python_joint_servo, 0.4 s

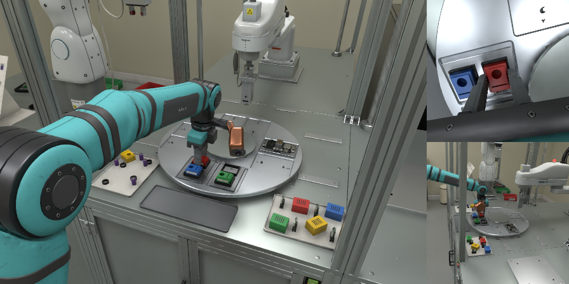R joints 22 16 90 5 71 88, 773 -264 63, 8 6 -100, 93 -37 5, 33. Base. Camera -47 -308 647, 84 0 -54, 0 -100 0
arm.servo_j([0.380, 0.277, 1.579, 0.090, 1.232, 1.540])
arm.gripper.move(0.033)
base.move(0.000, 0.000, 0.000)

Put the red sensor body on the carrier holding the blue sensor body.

arm.servo_j([0.379, 0.277, 1.579, 0.088, 1.232, 1.541])
arm.gripper.move(0.048)
